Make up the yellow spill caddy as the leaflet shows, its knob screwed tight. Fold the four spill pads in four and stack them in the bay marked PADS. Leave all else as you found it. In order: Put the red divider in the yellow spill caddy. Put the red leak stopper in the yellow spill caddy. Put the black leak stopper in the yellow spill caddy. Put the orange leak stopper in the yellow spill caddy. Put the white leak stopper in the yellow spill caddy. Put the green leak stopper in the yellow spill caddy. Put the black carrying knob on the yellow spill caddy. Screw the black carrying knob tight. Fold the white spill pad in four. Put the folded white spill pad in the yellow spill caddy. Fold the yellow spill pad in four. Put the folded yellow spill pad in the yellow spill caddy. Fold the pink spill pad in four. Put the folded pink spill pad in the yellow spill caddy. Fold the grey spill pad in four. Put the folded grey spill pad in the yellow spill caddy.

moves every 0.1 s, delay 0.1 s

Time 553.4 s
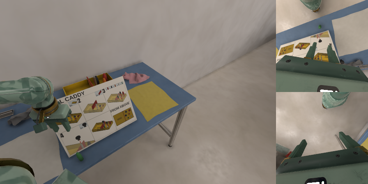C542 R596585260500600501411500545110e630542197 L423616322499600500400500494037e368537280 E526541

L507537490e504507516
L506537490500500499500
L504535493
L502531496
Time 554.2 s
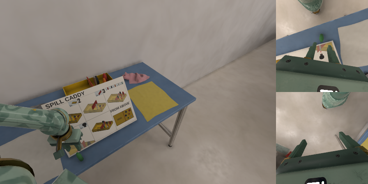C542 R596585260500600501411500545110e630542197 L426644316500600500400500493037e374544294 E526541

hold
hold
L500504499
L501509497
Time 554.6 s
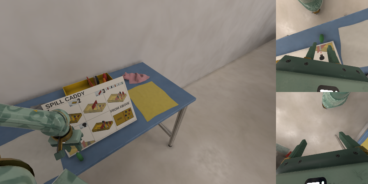C542 R596585260500600501411500545110e630542197 L427645316500600500400500493037e374545294 E526541

L502513496
L502516497
L501520498
L501522498
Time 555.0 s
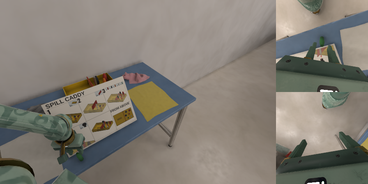C542 R596585260500600501411500545110e630542197 L427652315500600500400500493037e376547297 E526541

L500521499
L500518500
L500514500
L500510500
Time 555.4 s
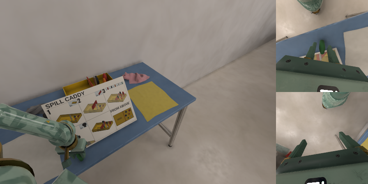C542 R596585260500600501411500545110e630542197 L427661315500600500400500493037e380551302 E526541

L500506499
hold
hold
hold
L500499500500501500493
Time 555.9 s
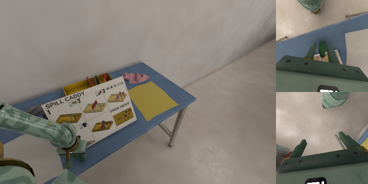C542 R596585260500600501411500545110e630542197 L427663314500600500400500493037e381553304 E526541

hold
L500500500500500500493
hold
L500500500500500500493
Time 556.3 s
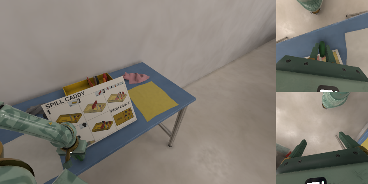C542 R596585260500600501411500545110e630542197 L427663314500600500400500494023e381553304 E526541

hold
L500499500500500500493
hold
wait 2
L499492500
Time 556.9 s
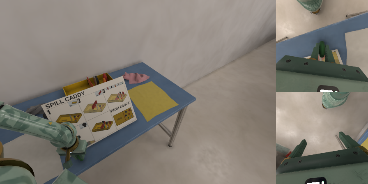C542 R596585260500600501411500545110e630542197 L427663315500600500400500494019e381553304 E526541

L499483500
L500475500
L500469500
L500464500500499500500
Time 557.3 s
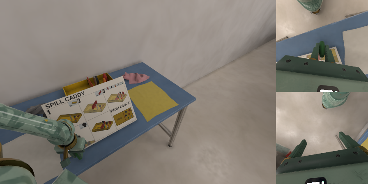C542 R596585260500600501411500545110e630542197 L427656315500600500400500494019e378549300 E526541

L500460500
L500459501
L500459503500499500500e489490477
L500460507500497500500e491494480
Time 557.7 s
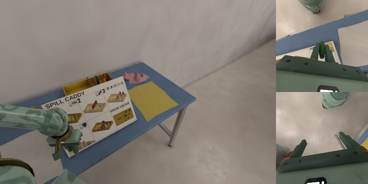C542 R596585260500600501411500545110e630542197 L427640315500600500400500493019e372542291 E526541

L499461512500494500500e495496484
L499462515500493500500
L499463516500493501500
L499462517500492501500
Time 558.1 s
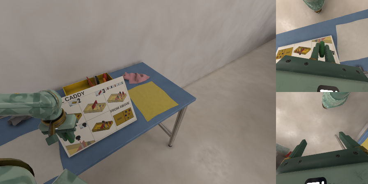C542 R596585260500600501411500545110e630542197 L427622319501600501401501486019e369540283 E526541

L499462518499492500500
L499462518499492500500
L499463519500492500500
L500467522500491500500
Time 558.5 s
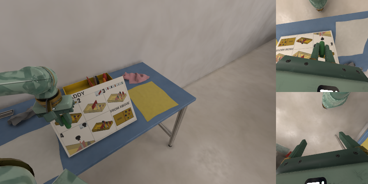C542 R596585260500600501411500545110e630542197 L427606327500600500403500475019e369538283 E526541

L503471526500491500500
L505477531500492500500
L507482535500492500500
L507486535500492500500
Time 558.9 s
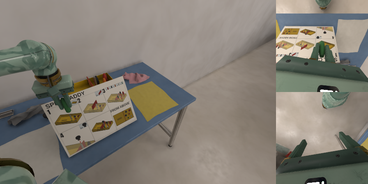C542 R596585260500600501411500545110e630542197 L428593338500600500407500463019e372539290 E526541

L506488531501493500500
L505490524501494500500
L504493517501496501500
L502496509501498501500
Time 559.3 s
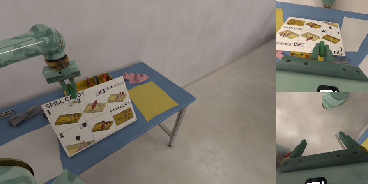C542 R596585260500600501411500545110e630542197 L431587351501600500411500454019e378540301 E526541

hold
hold
hold
hold
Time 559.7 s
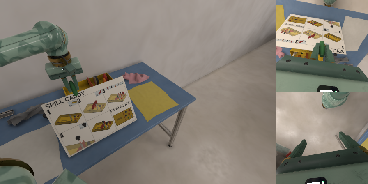C542 R596585260500600501411500545110e630542197 L431586353500600501412500452019e379541303 E526541

hold
B502501500
B505502500
L500500501 B508504500
B511506500
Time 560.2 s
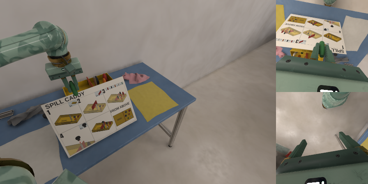C542 R596585260500600501411500545110e630542197 L431586354500600501412500452019e379541303 E526541

B514508500
B517510500
B520511500
B523512501
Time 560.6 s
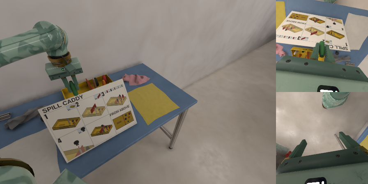C542 R596585260500600501411500545110e630542197 L431586354500600501412500452019e379541303 E526541

B526514501
B528515500
B529516500
B531517500
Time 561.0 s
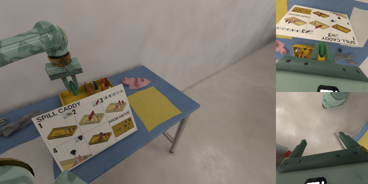C542 R596585260500600501411500545110e630542197 L431586354500600501412500452019e379541303 E526541

B532517500
B532517501
B533518501
B533518500
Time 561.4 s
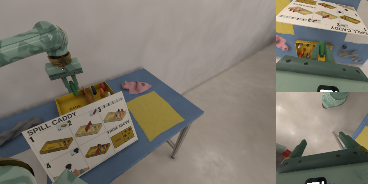C542 R596585260500600501411500545110e630542197 L431587353500600501412500452019e379541303 E526541

B533518500
B532517500
B531516500
B530516501
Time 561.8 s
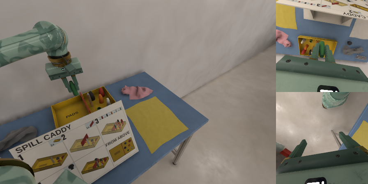C542 R596585260500600501411500545110e630542196 L431587353500600501412500452019e379541303 E526541

B528515501
B526514500
B524513500
B521512500
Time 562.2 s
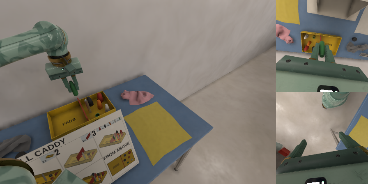C542 R596585260500600501411500545110e630542196 L431587353500600500412500452019e379541303 E526541

B518510500
B516508500
B513507500
B509505500
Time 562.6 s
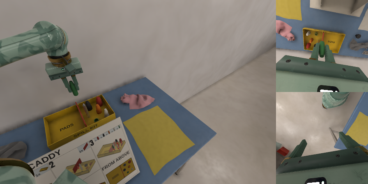C542 R596585260500600501411500545110e630542196 L431587353500600500412500452019e379541303 E526541

B506503500
hold
hold
hold
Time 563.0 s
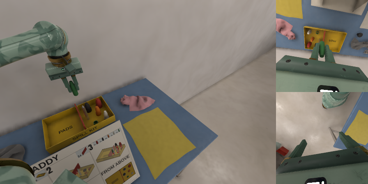C542 R596585260500600501411500545110e630542196 L431587353500600500412500452019e379541303 E526541

hold
hold
L500507503500499500500
L501515506500497500500
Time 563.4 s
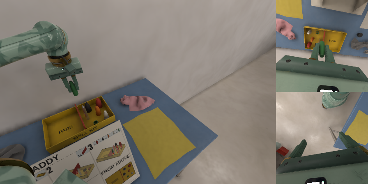C542 R596585260500600501411500545110e630542197 L431587353500600501412500452019e379541303 E526541

L502523509500495500500
L502529512500495500500
L503534514501494500500
L503537515501493500500
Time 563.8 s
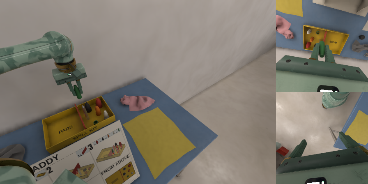C542 R596585260500600501411500545110e630542197 L432596357499600500415499447019e381543306 E526541

L503538515501493500500
L503538515501493499500
L502539514501493499500
L501539511501495500500
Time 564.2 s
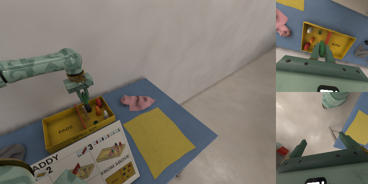C542 R596585260500600501411500545110e630542197 L434613364500600500422500438019e386547310 E526541

L501540506
L501541502501499500500
L500541500
L499541500
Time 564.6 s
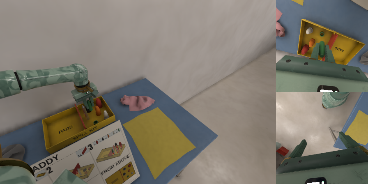C542 R596585260500600501411500545110e630542197 L435630367500600500425500434019e390554314 E526541

L499538500
L500534499500500500500
L500527499
L500519499
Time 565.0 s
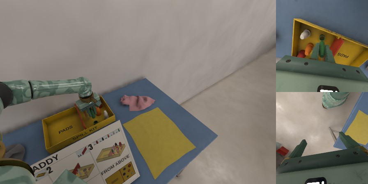C542 R596585260500600501411500545110e630542197 L435647367500600500425500434019e394561316 E526541

L499510499
hold
L500500500
hold
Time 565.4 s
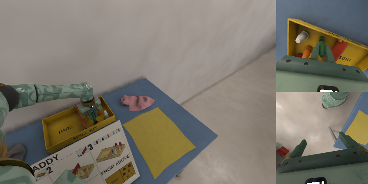C542 R596585260500600501411500545110e630542197 L434653367500600500425500434019e396563316 E526541

hold
L501501499
L502503498
L501504498
L500504500
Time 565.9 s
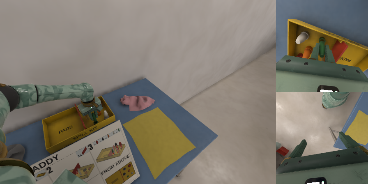C542 R596585260500600501411500545110e630542197 L435654367500600500425500434019e396564316 E526541

L500504500
L500504500
L500504499
L500504499
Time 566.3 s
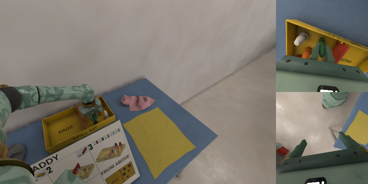C542 R596585260500600501411500545110e630542197 L435655367500600500425500434019e397565316 E526541

L500504500
L500504500
L500504500
L500504500
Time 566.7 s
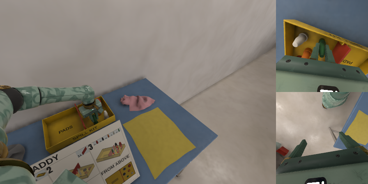C542 R596585260500600501411500545110e630542197 L435657367500600500425500434019e398566316 E526541

L500504499e502499502
L500504499
L500504500
L500504500
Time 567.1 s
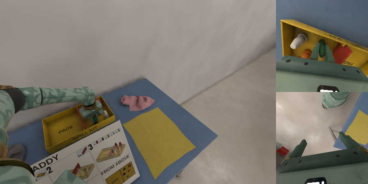C542 R596585260500600501411500545110e630542197 L435660367500600500425500434019e399566317 E526541

L500504500
L500504500
L500504499
L500504499
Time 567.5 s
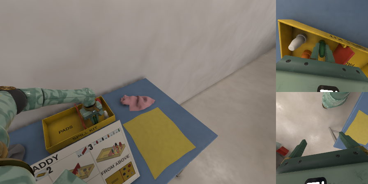C542 R596585260500600501411500545110e630542197 L435662367500600500425500434019e399567317 E526541

hold
L500500500
hold
hold
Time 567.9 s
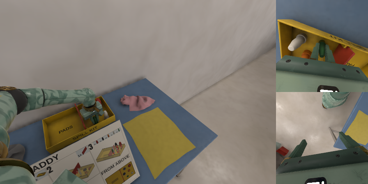C542 R596585260500600501411500545110e630542197 L435662367500600500425500434019e399567317 E526541

hold
hold
hold
L500500500500500500513
hold
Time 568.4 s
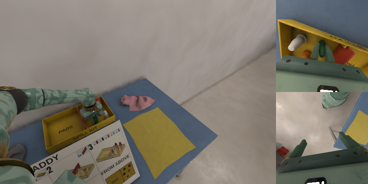C542 R596585260500600501411500545110e630542197 L435662367500600500425500434019e399567317 E526541

hold
hold
L500497499
L500491499
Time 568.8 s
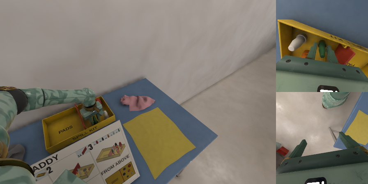C542 R596585260500600501411500545110e630542197 L435662367500600500425500434032e400567317 E526541

L500483500
L500476500
L500473500
L500472500
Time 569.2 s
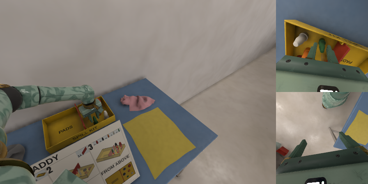C542 R596585260500600501411500545110e630542197 L435655367500600500425500434032e397564316 E526541

L500474500
L500480500
L501487500
L500494500
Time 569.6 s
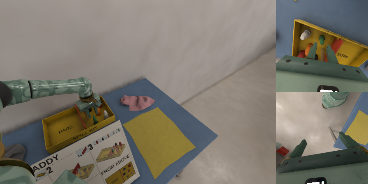C542 R596585260500600501411500545110e630542197 L435644367500600500425500434032e393559315 E526541

hold
hold
L497493497500500500532
L492486493
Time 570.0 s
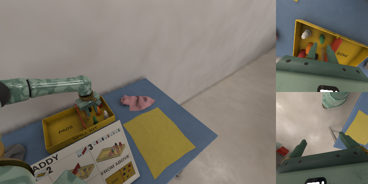C542 R596585260500600501411500545110e630542197 L435643367500600500425500434032e393558315 E526541

L488480489
L483478485
L477484481500501500500
L472492476
